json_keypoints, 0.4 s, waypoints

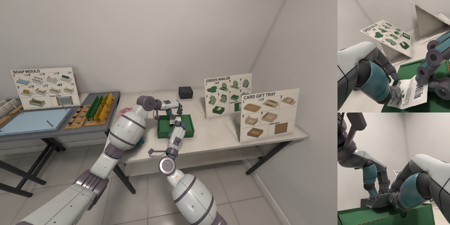R 688 -7 886, 95 3 -32, 28 -54 79, 0, tips 20 54 151, 28 66 154, 6 64 152. L 783 -9 880, 22 -32 -92, -52 77 -38, 16, tips 22 -41 152, 29 -77 155, 5 -78 154. Base. Head 4 42. Camera 215 6 1409, 74 5 -67, 7 -100 0
{"right": {"points": [574.8, -10.6, 924.8, 685.6, -2.1, 878.4, 691.2, -12.8, 894.2], "thumb": [20.4, 54.1, 151.5], "index": [27.9, 66.1, 154.0], "middle": [5.7, 64.4, 152.1]}, "left": {"points": [756.7, 28.5, 990.6, 773.2, 4.4, 872.8, 791.9, -23.2, 886.6], "thumb": [22.0, -40.9, 152.2], "index": [29.4, -76.9, 154.9], "middle": [5.4, -78.0, 154.4]}, "base": [0.0, 0.0, 0.000], "head": [0.069, 0.732]}

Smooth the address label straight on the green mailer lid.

{"right": {"points": [574.9, -10.4, 924.8, 685.7, -1.7, 878.3, 691.4, -12.5, 894.2], "thumb": [28.0, 74.2, 143.2], "index": [29.0, 44.1, 143.7], "middle": [6.1, 63.0, 151.3]}, "left": {"points": [758.0, 27.1, 982.3, 773.2, 4.6, 863.7, 794.2, -26.5, 879.2], "thumb": [20.3, -36.1, 154.1], "index": [29.4, -77.1, 154.9], "middle": [5.4, -78.7, 154.4]}}
